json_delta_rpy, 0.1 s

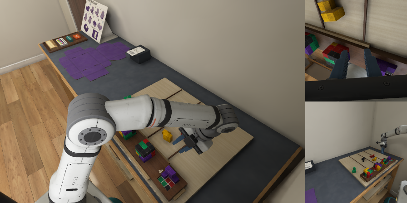R 439 -195 109, -23 51 -83, -14 -86 -50, 28. Camera 89 -397 725, 54 49 -69, 62 -78 -6

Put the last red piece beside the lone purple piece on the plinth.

{"arm": {"position": {"x": 8.4, "y": 2.6, "z": 0.0}, "rotation": {"roll": -4.6, "pitch": 5.2, "yaw": -6.8}}}
